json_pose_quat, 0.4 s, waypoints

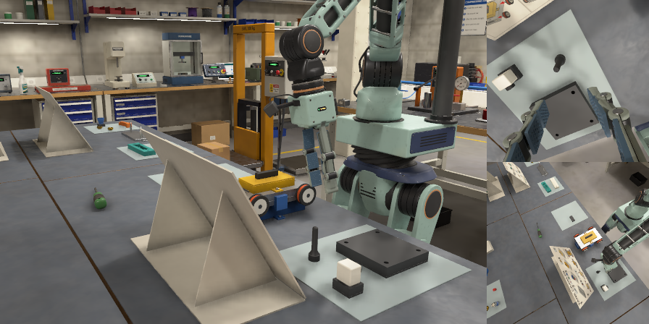R 465 236 171, -13 14 -98, -27 -96 -10, 60. Base. Camera 1074 888 442, -52 -82 -26, -84 54 0
{"arm": {"position": [0.465, 0.236, 0.171], "rotation": [0.061, -0.987, 0.132, 0.072], "gripper": 0.060}, "base": [0.000, 0.000, 0.000]}

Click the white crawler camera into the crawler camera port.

{"arm": {"position": [0.497, 0.328, 0.153], "rotation": [0.003, -1.000, 0.002, 0.014]}}
